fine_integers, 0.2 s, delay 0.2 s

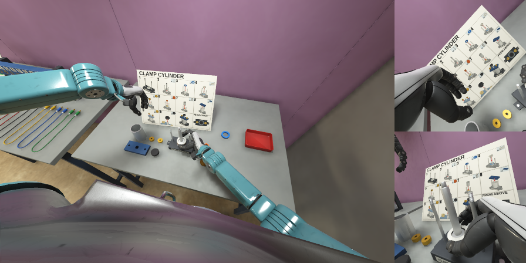R 426 183 62, 1 87 -50, 98 9 18, 42, tips 16 19 124, 21 74 125, 4 78 125. L 432 345 237, 0 0 -100, -100 0 0, 27, tips 15 -26 124, 24 -68 125, 6 -68 126. Base. Head 14 54. Camera 102 18 634, 57 14 -81, 25 -97 0
42575,18291,6175,-14546,-17614,-10300,4171,1557,1922,12379,2118,7409,12489,373,7775,12503,43184,34452,23745,-22216,22191,-7,2694,1510,-2568,12439,2389,-6755,12512,644,-6769,12561,0,0,0,2489,9478

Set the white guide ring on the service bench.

42628,18235,9628,-14548,-17612,-10305,2290,1577,2813,12281,2120,6835,12411,467,7193,12400,43188,34445,23745,-22216,22192,-7,2737,1504,-2578,12439,2388,-6760,12510,642,-6843,12563,5,-2,-1,2493,9477
